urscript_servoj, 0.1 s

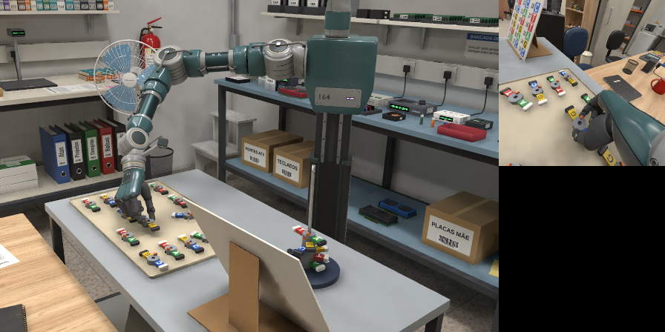R joints 55 85 -89 87 137 -21 -26, 481 -431 882, 4 42 -91, 100 -7 1, 12, tips 15 28 124, 15 67 125, 7 44 69, -10 40 61, -21 40 56. Torso joints 763. Base. Camera 1581 106 1457, -92 -22 -33, -24 97 2
servoj([0.9615, 1.4824, -1.5556, 1.5101, 2.3846, -0.3630, -0.4476])
rq_move(224)
set_thumb([0.015, 0.028, 0.124])
set_index([0.015, 0.067, 0.125])
set_middle([0.007, 0.044, 0.069])
set_ring([-0.010, 0.040, 0.061])
set_little([-0.021, 0.040, 0.056])
set_torso([0.763])
set_base([0.000, 0.000, 0.0000])

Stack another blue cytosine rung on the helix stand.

servoj([1.0540, 1.5381, -1.5285, 1.6213, 2.1271, -0.4321, -0.1702])
rq_move(255)
set_thumb([0.016, 0.041, 0.121])
set_index([0.017, 0.055, 0.122])
set_middle([0.007, 0.044, 0.066])
set_ring([-0.010, 0.040, 0.058])
set_little([-0.021, 0.040, 0.054])
set_base([0.000, 0.000, 0.0003])
